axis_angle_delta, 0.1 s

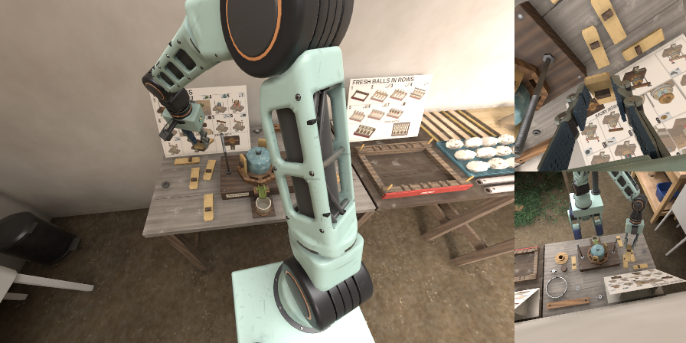R 542 232 206, 32 -6 -94, 37 93 7, 35. Base. Camera -5 121 669, 62 -12 -78, -19 -98 0

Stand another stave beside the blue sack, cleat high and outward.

position: 3.4 -4.5 1.9; rotation: 0.47 0.52 -0.71 9.1; gripper: 2.7
